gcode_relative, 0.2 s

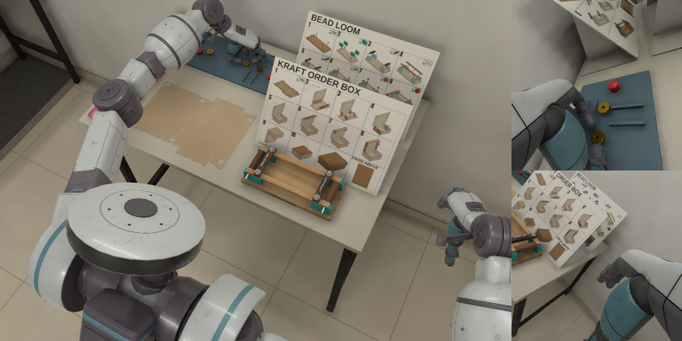R 556 -536 1042, 0 1 -100, 94 35 0, 119, tips 21 -14 152, 30 130 154, 6 130 155. L 1015 267 817, 0 0 -100, -50 87 0, 18, tips 24 -31 133, 26 -85 135, 9 -54 93. Base. Camera -41 -398 2068, 45 28 -85, 47 -88 -5

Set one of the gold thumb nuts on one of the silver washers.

T2 G91 G1 X0.0 Y-0.3 Z-5.5 A0.0 B0.0 C0.0 S16.6
T2 M100 (thumb) 0.0 -1.1 0.1
T2 M100 (index) 0.8 1.8 0.1
